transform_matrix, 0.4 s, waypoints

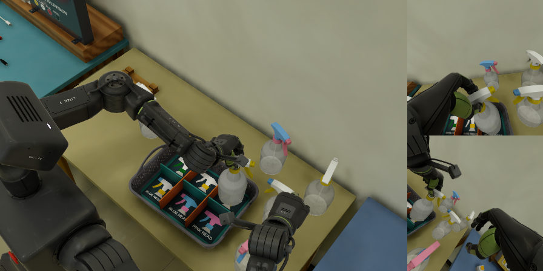R 444 -366 352, 29 1 -96, 90 34 28, 36, tips 15 21 124, 24 73 126, 6 73 125, -10 40 66, -21 39 60. L 533 -134 244, 25 -20 -95, -87 -48 -13, 15, tips 15 -32 124, 24 -62 125, 6 -62 125, -11 -43 56, -22 -42 51. Base. Camera -43 -572 1313, 43 43 -80, 73 -69 2
right matrix: -0.326 0.899 0.292 0.444 0.941 0.339 0.008 -0.366 -0.092 0.278 -0.956 0.352; gripper: 0.036; thumb: 0.015 0.021 0.124; index: 0.024 0.073 0.126; middle: 0.006 0.073 0.125; ring: -0.010 0.040 0.066; little: -0.021 0.039 0.060
left matrix: 0.428 -0.868 0.252 0.533 -0.854 -0.480 -0.204 -0.134 0.298 -0.128 -0.946 0.244; gripper: 0.015; thumb: 0.015 -0.032 0.124; index: 0.024 -0.062 0.125; middle: 0.006 -0.062 0.125; ring: -0.011 -0.043 0.056; little: -0.022 -0.042 0.051
base: 0.000 0.000 0.000

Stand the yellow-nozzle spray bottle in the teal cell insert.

right matrix: -0.326 0.899 0.293 0.444 0.941 0.339 0.007 -0.366 -0.093 0.278 -0.956 0.351; index: 0.024 0.073 0.125
left matrix: 0.427 -0.867 0.255 0.532 -0.853 -0.480 -0.204 -0.135 0.299 -0.131 -0.945 0.205; gripper: 0.001; thumb: 0.017 -0.045 0.120; index: 0.023 -0.056 0.124; middle: 0.006 -0.055 0.123
